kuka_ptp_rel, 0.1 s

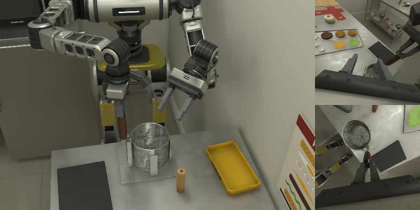R joints 101 12 -89 67 -82 97 -22, 520 -41 1095, 0 0 -100, 98 -22 0, 14. L joints 43 8 -7 105 42 -95 165, 561 105 1118, 59 -56 -58, -69 -73 0, 57. Torso joints 457. Camera 1418 -7 1891, -75 6 -65, 9 100 0

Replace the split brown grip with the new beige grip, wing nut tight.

R: PTP_REL {A1 -0.08, A2 0.01, A3 0.08, A4 0.00, A5 -0.06, A6 0.03, A7 -12.86}
R: GRIP(0.0)
